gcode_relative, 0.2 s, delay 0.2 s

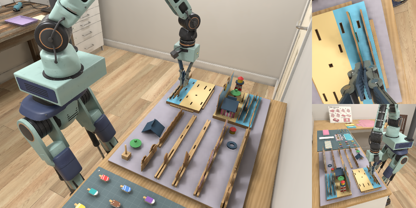R 389 343 70, 0 0 -100, -100 0 0, 2. Base. Camera 718 -564 662, -37 71 -60, 88 47 1

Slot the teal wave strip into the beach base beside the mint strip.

G91 G1 X0.0 Y0.1 Z-0.6 A0.0 B0.0 C0.0 S0.0
